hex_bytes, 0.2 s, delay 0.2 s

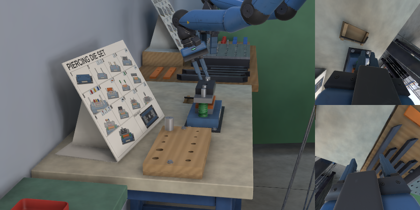R 217 356 2051, 0 100 0, -43 0 90, 70. L 170 404 1762, 36 92 -14, 93 -36 4, 15. Base. Camera 513, 0 28 96, 100 1 0

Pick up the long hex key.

80080080080080080041680C7368576A49A5423D6D800800800
